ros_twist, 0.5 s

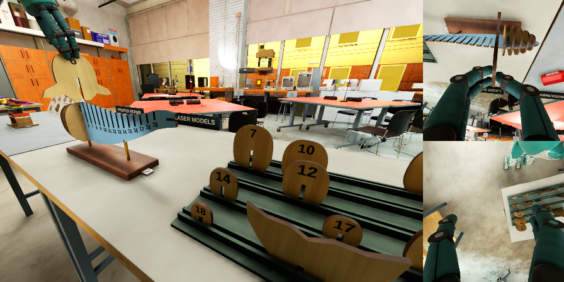R 292 -329 1333, 0 0 -100, 0 100 0, 126, tips 0 -75 146, 12 74 147, -12 74 147. L 286 677 1143, 30 -1 -95, -18 98 -7, 0, tips 0 10 145, 12 -7 146, -12 -7 147. Base. Head 41 20. Camera 178 61 1064, 71 62 -34, 66 -75 0

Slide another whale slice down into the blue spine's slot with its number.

right_twist: {linear: {x: 0.000, y: 0.000, z: 0.000}, angular: {x: 0.00, y: 0.00, z: 0.00}}
right_gripper: {position: 0.126}
right_thumb: {thumb_x: 0.000, thumb_y: 0.000, thumb_z: 0.000}
right_index: {index_x: 0.000, index_y: 0.000, index_z: 0.000}
right_middle: {middle_x: 0.000, middle_y: 0.000, middle_z: 0.000}
left_twist: {linear: {x: -0.001, y: -0.001, z: -0.091}, angular: {x: 0.00, y: 0.00, z: 0.00}}
left_gripper: {position: 0.000}
left_thumb: {thumb_x: 0.000, thumb_y: 0.000, thumb_z: 0.000}
left_index: {index_x: 0.000, index_y: 0.000, index_z: 0.000}
left_middle: {middle_x: 0.000, middle_y: 0.000, middle_z: 0.000}
cmd_vel: {linear: {x: 0.000, y: 0.000}, angular: {z: 0.000}}
head: {pan: 0.00, tilt: 0.00}
